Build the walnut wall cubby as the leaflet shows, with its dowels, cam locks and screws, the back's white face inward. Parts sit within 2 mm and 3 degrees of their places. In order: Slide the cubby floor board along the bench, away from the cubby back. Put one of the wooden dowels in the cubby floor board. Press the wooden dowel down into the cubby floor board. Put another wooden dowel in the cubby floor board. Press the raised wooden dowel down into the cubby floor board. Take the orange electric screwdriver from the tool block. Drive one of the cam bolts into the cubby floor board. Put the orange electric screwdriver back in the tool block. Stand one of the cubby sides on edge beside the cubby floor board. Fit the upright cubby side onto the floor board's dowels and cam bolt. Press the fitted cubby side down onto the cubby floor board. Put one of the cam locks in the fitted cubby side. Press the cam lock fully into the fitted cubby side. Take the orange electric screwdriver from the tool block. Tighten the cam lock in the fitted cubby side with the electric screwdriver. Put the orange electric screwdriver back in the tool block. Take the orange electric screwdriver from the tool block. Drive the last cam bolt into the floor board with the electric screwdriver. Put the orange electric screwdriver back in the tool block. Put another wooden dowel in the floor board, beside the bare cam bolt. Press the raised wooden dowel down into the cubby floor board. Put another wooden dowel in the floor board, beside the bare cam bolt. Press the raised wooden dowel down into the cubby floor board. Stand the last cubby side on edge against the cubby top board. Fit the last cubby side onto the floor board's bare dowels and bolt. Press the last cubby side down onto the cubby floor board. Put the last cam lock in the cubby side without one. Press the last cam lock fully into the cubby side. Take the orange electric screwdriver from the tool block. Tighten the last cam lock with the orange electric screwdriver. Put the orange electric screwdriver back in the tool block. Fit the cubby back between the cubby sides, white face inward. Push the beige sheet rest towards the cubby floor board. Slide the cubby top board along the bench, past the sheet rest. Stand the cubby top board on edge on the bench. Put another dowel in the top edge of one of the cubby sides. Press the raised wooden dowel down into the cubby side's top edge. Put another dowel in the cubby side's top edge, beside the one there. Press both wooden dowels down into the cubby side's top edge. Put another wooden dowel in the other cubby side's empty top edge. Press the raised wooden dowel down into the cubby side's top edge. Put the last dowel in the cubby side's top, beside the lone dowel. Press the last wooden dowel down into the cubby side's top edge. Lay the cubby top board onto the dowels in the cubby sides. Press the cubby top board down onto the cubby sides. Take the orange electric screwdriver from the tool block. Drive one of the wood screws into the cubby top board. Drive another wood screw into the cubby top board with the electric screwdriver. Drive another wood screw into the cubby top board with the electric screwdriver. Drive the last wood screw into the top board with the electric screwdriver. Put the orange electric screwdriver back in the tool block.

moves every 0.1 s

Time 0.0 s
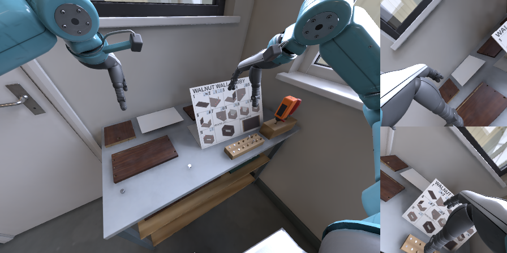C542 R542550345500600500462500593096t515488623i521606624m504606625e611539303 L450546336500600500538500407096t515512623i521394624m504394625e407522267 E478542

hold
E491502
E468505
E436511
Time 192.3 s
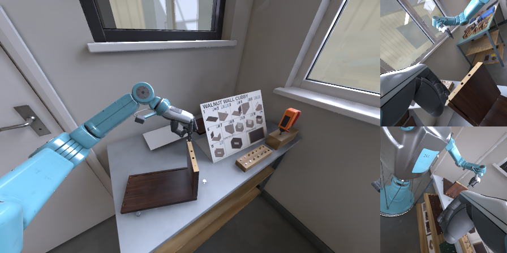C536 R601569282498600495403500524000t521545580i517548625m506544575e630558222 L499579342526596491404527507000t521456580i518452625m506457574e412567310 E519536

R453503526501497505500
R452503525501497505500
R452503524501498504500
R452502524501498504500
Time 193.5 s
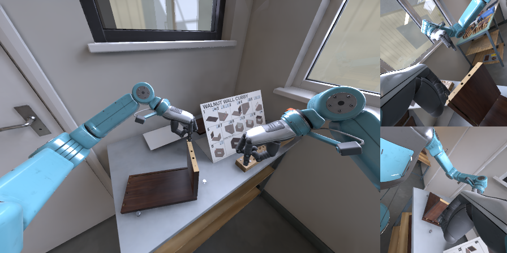C536 R537573310480598495403481512000t521545580i517548625m506544575e603567262 L499579342526596491404527507000t521456580i518452625m506457574e412567310 E519536

R447503507501498504500
R447502505501498504500
R447503504501498504500e472502517
R454505503500498504500
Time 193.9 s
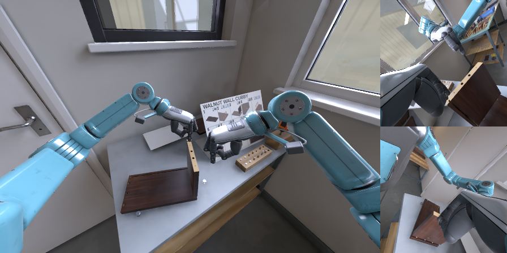C536 R514574312475597495403476508000t521545580i517548625m506544575e591569270 L499579342526596491404527507000t521456580i518452625m506457574e412567310 E519536

R467509502
R481512501501499502500
R492511501
R499507500
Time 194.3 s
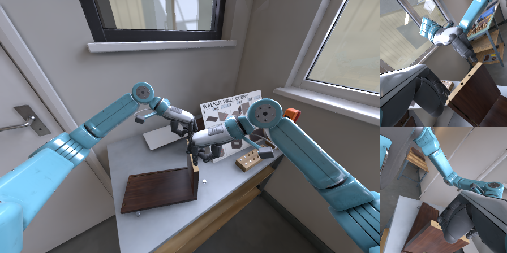C536 R505578313473596495404473506000t521545580i517548625m506544575e585571272 L499579342526596491404527507000t521456580i518452625m506457574e412567310 E519536

R500503500
hold
hold
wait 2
R501504500499500500500 L500504500
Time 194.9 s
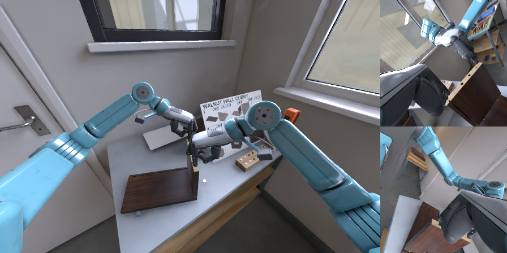C536 R505579313472596495404473507000t521545580i517548625m506544575e585572271 L499579342526596491404527507000t521456580i518452625m506457574e412567310 E519536

R501509500 L500508501
R500510500 L500510501
R500508500 L500509500
R500508500 L499509500
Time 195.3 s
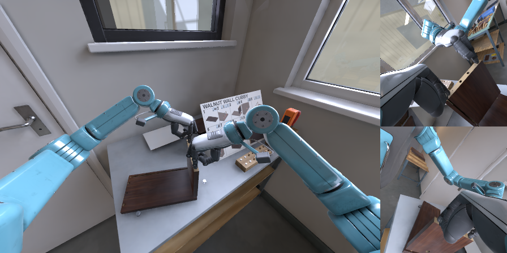C536 R505582313472596494404472507000t521545580i517548624m506544575e585573271 L499582342527596491404528506000t521456580i518453624m506457574e411568310 E519536

R501511500 L499512500
R501513501 L500514500i499499500
R500515501 L500515500
R500516501 L500517500
